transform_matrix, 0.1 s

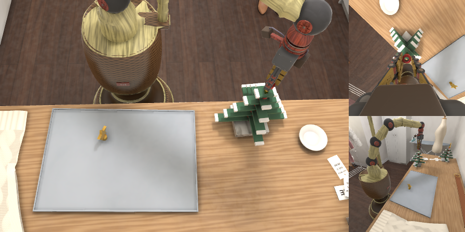R 465 525 290, 1 -1 -100, 77 -64 1, 25. Base. Camera 954 174 1080, -43 5 -90, 3 100 4
matrix: 0.644 0.765 0.007 0.465 0.765 -0.644 -0.006 0.525 0.000 0.009 -1.000 0.290; gripper: 0.025
base: 0.000 0.000 0.000

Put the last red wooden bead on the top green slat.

matrix: 0.643 0.766 0.007 0.467 0.766 -0.643 -0.006 0.525 0.000 0.009 -1.000 0.282; gripper: 0.001
